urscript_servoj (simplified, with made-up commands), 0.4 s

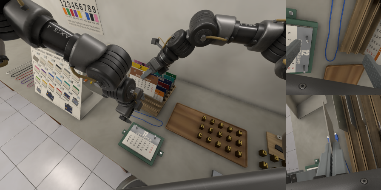R joints 101 34 -94 106 -50 10 -56, 551 -60 219, 14 62 -77, 73 -59 -34, 1. L joints 116 1 -113 124 -55 -9 84, 422 -9 142, 25 -20 -95, 76 -57 32, 110. Torso joints 742. Base. Head -6 50. Camera 127 -8 584, 64 -7 -76, -11 -99 0
right: servoj([1.7572, 0.5897, -1.6401, 1.8564, -0.8649, 0.1725, -0.9716])
right: rq_move(253)
left: servoj([2.0317, 0.0092, -1.9720, 2.1688, -0.9575, -0.1529, 1.4730])
left: rq_move(0)
set_torso([0.742])
set_base([0.000, 0.000, 0.0000])
set_head([-0.1095, 0.8657])

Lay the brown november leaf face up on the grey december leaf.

right: servoj([1.6631, 0.5783, -1.6107, 1.6278, -0.8026, 0.4436, -1.0176])
right: rq_move(255)
left: servoj([2.0536, 0.1903, -1.9752, 2.1298, -0.8558, -0.3735, 1.2349])
set_torso([0.741])
set_base([0.000, 0.000, 0.0001])
set_head([-0.1107, 0.8655])
